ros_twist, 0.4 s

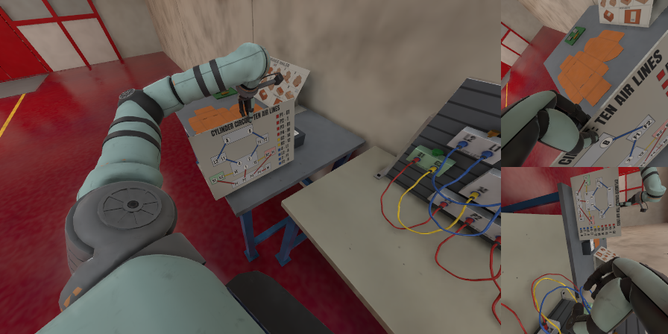R 446 -267 302, 56 -9 -82, 17 99 1, 13, tips 14 21 91, 14 57 92, 6 36 62. L 485 407 304, -6 -16 -99, -37 -92 17, 0, tips 14 -32 104, 19 -43 104, 4 -42 104. Base. Head 40 43. Camera 97 54 618, 50 47 -73, 64 -77 -5

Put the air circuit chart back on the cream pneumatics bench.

right_twist: {linear: {x: -0.001, y: -0.001, z: 0.000}, angular: {x: 0.00, y: 0.00, z: 0.00}}
right_gripper: {position: 0.013}
right_thumb: {thumb_x: 0.000, thumb_y: 0.000, thumb_z: 0.000}
right_index: {index_x: 0.000, index_y: 0.000, index_z: 0.000}
right_middle: {middle_x: 0.000, middle_y: 0.000, middle_z: 0.000}
left_twist: {linear: {x: -0.024, y: -0.108, z: 0.060}, angular: {x: -0.01, y: 0.00, z: -0.28}}
left_gripper: {position: 0.000}
left_thumb: {thumb_x: 0.000, thumb_y: 0.000, thumb_z: 0.000}
left_index: {index_x: 0.000, index_y: 0.000, index_z: 0.000}
left_middle: {middle_x: 0.000, middle_y: 0.000, middle_z: 0.000}
cmd_vel: {linear: {x: 0.000, y: 0.000}, angular: {z: 0.000}}
head: {pan: 0.00, tilt: 0.00}
